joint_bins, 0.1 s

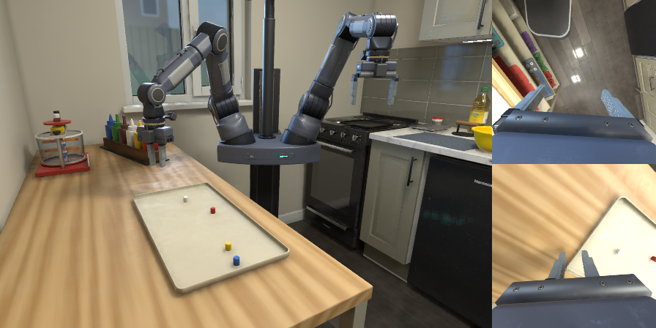R joints -17 43 -60 91 23 55 -21, 467 -397 105, 0 0 -100, 39 92 0, 30. L joints 0 10 -1 87 -20 83 1, 431 309 305, 0 0 -100, 0 100 0, 110. Torso joints 581. Base. Camera 1427 -101 395, -96 0 -29, 0 100 0

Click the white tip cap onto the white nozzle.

124 137 131 120 132 130 137 70 128 128 128 128 128 128 128 255 128 128 128 128
